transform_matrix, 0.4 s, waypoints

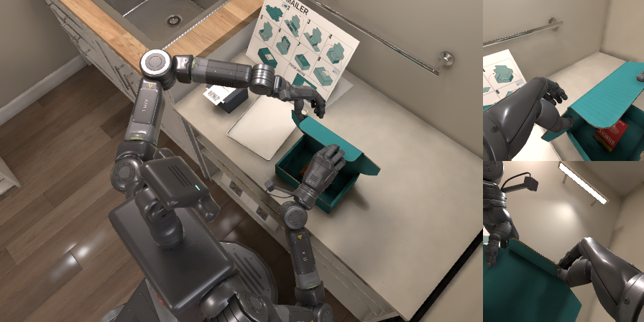R 526 -33 1024, 93 20 -31, 30 8 95, 0, tips 17 38 124, 21 50 125, 6 50 123, -13 49 120, -25 44 107. L 588 105 967, -1 -49 -87, -98 20 -10, 38, tips 15 -19 125, 21 -72 125, 4 -72 125, -13 -73 122, -28 -74 109. Base. Camera 65 -318 1979, 22 40 -89, 78 -63 -9
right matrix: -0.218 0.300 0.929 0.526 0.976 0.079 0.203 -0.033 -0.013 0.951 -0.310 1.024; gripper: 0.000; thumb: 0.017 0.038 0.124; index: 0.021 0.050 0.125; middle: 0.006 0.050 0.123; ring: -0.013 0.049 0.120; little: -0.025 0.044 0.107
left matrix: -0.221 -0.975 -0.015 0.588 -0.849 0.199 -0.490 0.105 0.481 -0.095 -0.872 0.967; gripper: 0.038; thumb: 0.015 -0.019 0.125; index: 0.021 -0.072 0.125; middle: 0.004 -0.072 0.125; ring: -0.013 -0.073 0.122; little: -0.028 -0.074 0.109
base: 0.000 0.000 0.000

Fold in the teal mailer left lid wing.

right matrix: -0.238 0.300 0.924 0.523 0.971 0.073 0.226 -0.033 0.001 0.951 -0.309 1.025; thumb: 0.022 0.072 0.105; index: 0.019 0.033 0.117; middle: 0.005 0.041 0.118; ring: -0.011 0.042 0.116; little: -0.028 0.048 0.109
left matrix: -0.235 -0.972 -0.018 0.591 -0.849 0.214 -0.483 0.105 0.473 -0.098 -0.875 0.967; gripper: 0.021; thumb: 0.013 -0.027 0.123; index: 0.021 -0.071 0.125; middle: 0.004 -0.071 0.125
